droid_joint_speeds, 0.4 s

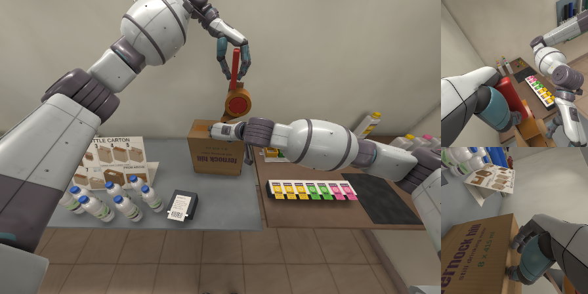R joints 75 47 -78 125 27 -48 3, 644 -11 1080, 69 -4 -72, 22 96 15, 39, tips 16 29 153, 30 88 154, 9 88 155. L joints 96 20 -59 71 113 -92 -37, 703 -47 1330, -20 -7 -98, 10 99 -9, 16, tips 22 -43 152, 33 -80 155, 9 -79 155. Torso joints 551. Base. Head 0 46. Camera 128 -1 1533, 70 0 -71, 0 -100 0

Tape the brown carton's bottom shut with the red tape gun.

[0.00, 0.00, 0.00, 0.00, 0.00, 0.00, 0.00, 0.66, 0.010, -0.002, 0.000, 0.006, 0.000, 0.001, 0.000, 0.000, 0.000, 0.10, -0.36, -0.17, -0.16, -0.16, 0.08, 0.17, 0.99, 0.000, 0.000, 0.000, 0.000, 0.000, 0.000, 0.000, 0.000, 0.000, -0.001, 0.000, 0.000, 0.000, 0.00, 0.00]
